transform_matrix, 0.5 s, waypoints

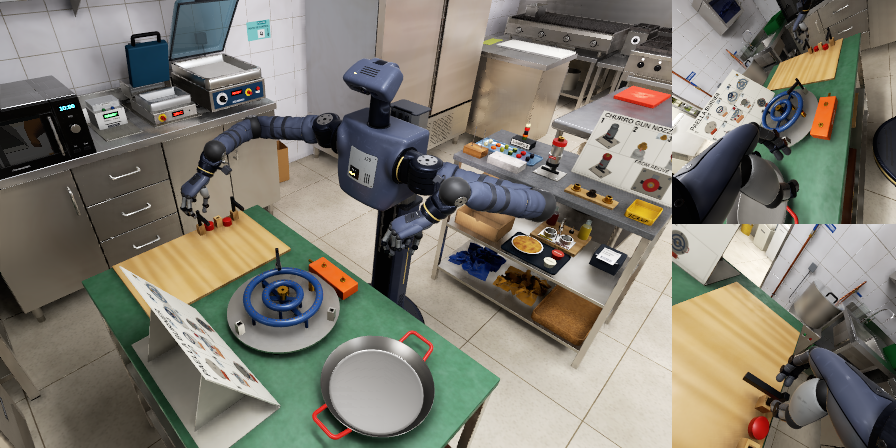R 575 -343 976, 0 0 -100, 100 0 0, 26, tips 15 26 125, 24 67 125, 6 68 125, -10 40 66, -21 39 59. L 334 357 1099, 0 0 -100, -71 71 0, 36, tips 14 -21 124, 24 -72 125, 7 -72 125, -10 -40 65, -21 -39 59. Base. Camera 1073 871 1819, -56 -58 -59, -73 68 2
right matrix: -0.002 1.000 0.005 0.575 1.000 0.002 0.004 -0.343 0.004 0.005 -1.000 0.976; gripper: 0.026; thumb: 0.015 0.026 0.125; index: 0.024 0.067 0.125; middle: 0.006 0.068 0.125; ring: -0.010 0.040 0.066; little: -0.021 0.039 0.059
left matrix: -0.708 -0.706 0.000 0.334 -0.706 0.708 0.001 0.357 -0.001 0.000 -1.000 1.099; gripper: 0.036; thumb: 0.014 -0.021 0.124; index: 0.024 -0.072 0.125; middle: 0.007 -0.072 0.125; ring: -0.010 -0.040 0.065; little: -0.021 -0.039 0.059
base: 0.000 0.000 0.000

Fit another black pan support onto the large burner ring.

right matrix: 0.004 1.000 0.000 0.575 1.000 -0.004 -0.004 -0.343 -0.004 0.000 -1.000 0.957
left matrix: -0.708 -0.706 0.000 0.334 -0.706 0.708 0.000 0.357 0.000 0.000 -1.000 1.099; little: -0.021 -0.040 0.059
base: 0.000 0.000 0.001
